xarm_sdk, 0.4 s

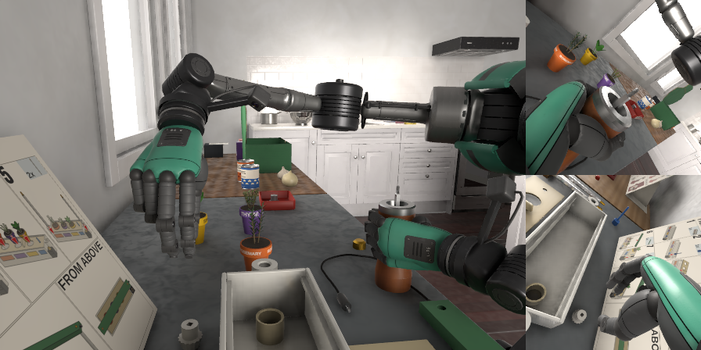R 646 -151 145, 2 5 -100, 31 95 5, 39, tips 15 20 124, 24 74 126, 6 74 126, -10 40 66, -21 39 60. L 292 -235 106, -41 -91 -4, -91 41 0, 9, tips 16 -33 122, 21 -62 124, 4 -53 123, -12 -59 122, -27 -63 109. Base. Camera 673 245 299, -29 -94 -20, -95 30 -1
right.set_servo_cartesian([645.6, -151.0, 144.8, 176.9, -0.1, 161.7])
right.set_gripper_position(350)
right.move_thumb(14.6, 19.7, 124.4)
right.move_index(23.5, 73.9, 125.6)
right.move_middle(6.2, 74.5, 125.5)
right.move_ring(-10.1, 40.0, 65.9)
right.move_little(-21.3, 38.9, 59.5)
left.set_servo_cartesian([292.3, -235.4, 106.1, -173.5, -87.8, -120.6])
left.set_gripper_position(81)
left.move_thumb(15.9, -33.4, 122.4)
left.move_index(21.0, -61.8, 123.9)
left.move_middle(4.2, -53.4, 122.5)
left.move_ring(-12.4, -58.8, 121.8)
left.move_little(-27.5, -63.5, 108.7)
base.move(0.0, 0.0, 0.0)

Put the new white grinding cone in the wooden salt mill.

right.set_servo_cartesian([646.8, -150.5, 72.9, 177.1, -0.1, 162.6])
right.set_gripper_position(352)
right.move_thumb(14.7, 19.5, 124.4)
right.move_index(23.5, 74.1, 125.6)
right.move_middle(6.1, 74.6, 125.6)
right.move_ring(-10.2, 40.0, 65.8)
right.move_little(-21.0, 38.8, 59.6)
left.set_servo_cartesian([292.5, -235.4, 105.7, -180.4, -88.0, -113.7])
left.set_gripper_position(0)
left.move_thumb(15.6, -49.6, 117.5)
left.move_index(21.5, -56.1, 122.6)
left.move_ring(-12.4, -59.3, 121.8)
left.move_little(-27.6, -60.5, 108.5)
base.move(0.1, 0.0, 0.0)
